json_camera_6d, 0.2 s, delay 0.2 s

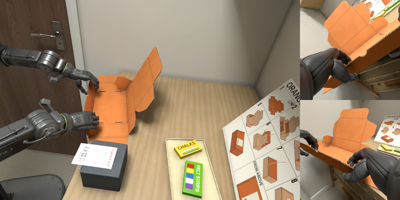R -235 74 785, -12 22 97, 95 -25 17, 30, tips 12 18 104, 18 61 106, 4 60 106, -11 61 102, -23 63 92. L -260 -40 930, 23 75 61, -95 30 0, 30, tips 12 -18 104, 18 -60 105, 3 -60 105, -11 -61 102, -23 -63 91. Base. Camera 1442, 7 -79 -60
{"right": {"position": [-0.235, 0.074, 0.785], "rotation": [-0.282, -0.942, 0.181, 0.952, -0.252, 0.172], "gripper": 0.030, "thumb": [0.012, 0.018, 0.104], "index": [0.018, 0.061, 0.106], "middle": [0.004, 0.060, 0.106], "ring": [-0.011, 0.061, 0.102], "little": [-0.023, 0.063, 0.092]}, "left": {"position": [-0.260, -0.040, 0.930], "rotation": [0.185, 0.584, -0.791, -0.954, 0.299, -0.002], "gripper": 0.030, "thumb": [0.012, -0.018, 0.104], "index": [0.018, -0.060, 0.105], "middle": [0.003, -0.060, 0.105], "ring": [-0.011, -0.061, 0.102], "little": [-0.023, -0.063, 0.091]}, "base": [0.000, 0.000, 0.000]}

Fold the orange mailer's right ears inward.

{"right": {"position": [-0.236, 0.073, 0.784], "rotation": [-0.285, -0.941, 0.182, 0.952, -0.256, 0.168], "gripper": 0.019, "thumb": [0.012, 0.023, 0.104], "index": [0.018, 0.054, 0.106], "middle": [0.004, 0.054, 0.106], "ring": [-0.011, 0.056, 0.102], "little": [-0.023, 0.059, 0.092]}, "left": {"position": [-0.261, -0.040, 0.930], "rotation": [0.185, 0.586, -0.789, -0.954, 0.300, 0.000], "gripper": 0.020, "thumb": [0.012, -0.023, 0.104], "index": [0.018, -0.054, 0.105], "middle": [0.003, -0.055, 0.105], "ring": [-0.011, -0.055, 0.102], "little": [-0.023, -0.057, 0.091]}, "base": [0.000, 0.000, 0.000]}
